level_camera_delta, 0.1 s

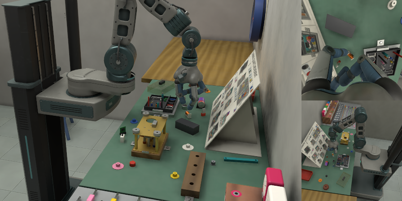R 151 547 1235, -1 100 0, -39 0 92, 40, tips 0 -29 157, -23 0 98, 0 30 157, -21 0 124. Base. Camera 617, 1 40 92, 100 -2 0

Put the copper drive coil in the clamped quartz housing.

R511512509501498500500t500500500i500500500m500500500r500500500 B500500500
